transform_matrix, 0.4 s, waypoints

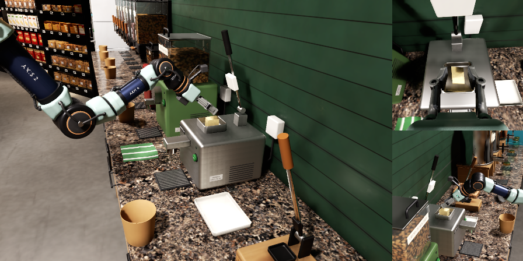R 614 150 281, 77 -1 -64, -1 -100 0, 45. Camera 220 -753 644, 32 85 -42, 94 -34 3
matrix: 0.642 -0.008 0.766 0.614 -0.006 -1.000 -0.005 0.150 0.766 -0.001 -0.642 0.281; gripper: 0.045

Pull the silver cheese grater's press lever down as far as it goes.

matrix: 0.678 -0.123 0.725 0.606 -0.114 -0.992 -0.061 0.156 0.726 -0.041 -0.686 0.442
